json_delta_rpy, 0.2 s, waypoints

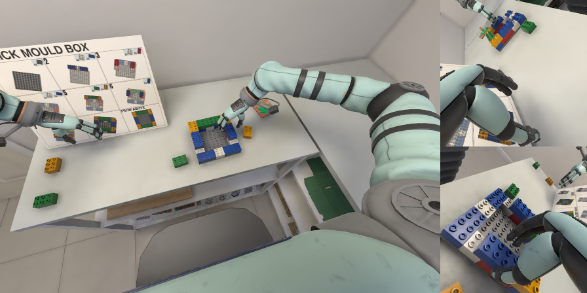R 454 -166 59, -4 1 -100, -5 100 1, 43, tips 13 11 104, 20 67 105, 6 67 105. L 503 300 87, 0 0 -100, -4 100 0, 62, tips 13 -2 104, 20 -77 105, 6 -77 105. Base. Head -15 53. Camera 140 -19 529, 46 -16 -87, -26 -96 4

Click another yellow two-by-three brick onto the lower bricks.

{"right": {"position": {"x": -1.8, "y": -18.3, "z": 17.6}, "rotation": {"roll": -0.1, "pitch": -0.4, "yaw": -7.0}, "grip": 0.57, "thumb": {"thumb_x": 0.0, "thumb_y": -1.0, "thumb_z": 0.0}, "index": {"index_x": 0.0, "index_y": 1.0, "index_z": 0.0}, "middle": {"middle_x": 0.0, "middle_y": 1.0, "middle_z": 0.0}}, "left": {"position": {"x": 0.2, "y": 0.1, "z": -0.5}, "thumb": {"thumb_x": -0.3, "thumb_y": -0.1, "thumb_z": -0.2}, "index": {"index_x": 0.0, "index_y": -0.2, "index_z": 0.0}, "middle": {"middle_x": 0.0, "middle_y": -0.3, "middle_z": -0.4}}, "base": {"forward": 0.0, "left": -0.1, "turn_left": 0.0}}
